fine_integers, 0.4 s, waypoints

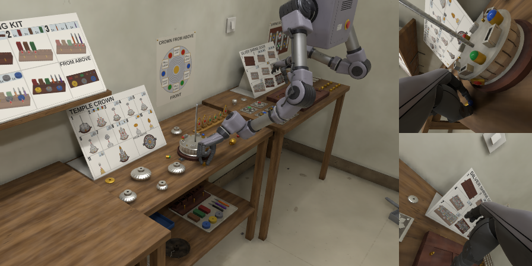R 308 -283 188, 12 -38 -92, 92 -30 25, 96, tips 15 -12 123, 26 105 124, 5 106 125, -16 106 122, -40 102 103. L 196 558 17, -18 36 -91, -77 -63 -10, 2, tips 14 -34 125, 21 -58 126, 5 -44 74, -11 -40 65, -27 -38 59. Base. Camera -662 1714 888, 55 -70 -45, -77 -63 5
30804,-28302,18765,22561,15679,-1630,9600,1502,-1207,12306,2592,10544,12443,500,10634,12532,-1610,10619,12174,-3972,10202,10318,19591,55794,1667,-25821,11844,4728,219,1407,-3379,12487,2141,-5826,12583,500,-4370,7355,-1131,-3996,6540,-2707,-3771,5916,0,0,0

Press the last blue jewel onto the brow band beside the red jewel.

30807,-28318,18777,22561,15678,-1630,9600,1499,-1201,12307,2592,10539,12445,500,10631,12533,-1610,10615,12175,-3972,10200,10320,19530,55950,2542,-25399,12250,5182,0,1607,-4336,12204,2040,-4891,12215,500,-4374,6822,-1136,-3998,6014,-2712,-3774,5488,-14,-6,-4
